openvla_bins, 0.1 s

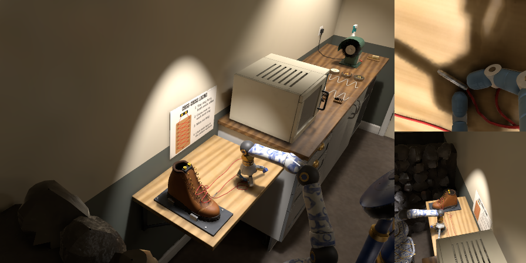R 280 271 1881, 13 76 64, -79 47 -40, 80, tips 0 -111 126, 15 8 132, -15 8 132. Base. Camera 2038, 5 -84 -54

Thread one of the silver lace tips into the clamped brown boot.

128 128 128 128 128 128 143 128 134 133 128 128 128 129 128 129 128 128 128
